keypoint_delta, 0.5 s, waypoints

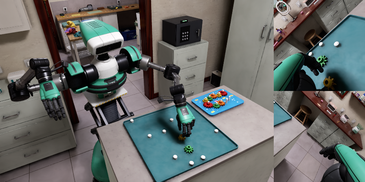R -392 517 722, -1 100 0, 50 0 -87, 96, tips 15 -12 123, 21 106 124, 4 106 125, -13 107 122, -28 104 102. L 185 737 764, 1 100 0, -29 1 96, 36, tips 15 -21 124, 23 -72 125, 6 -73 126, -10 -40 66, -22 -39 60. Base. Camera 1665, -4 52 85, 100 7 0

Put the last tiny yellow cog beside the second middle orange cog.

R500500500 L499504501502500494499500502t500500500i500500500m500500500r500500500l500500500 B500500500
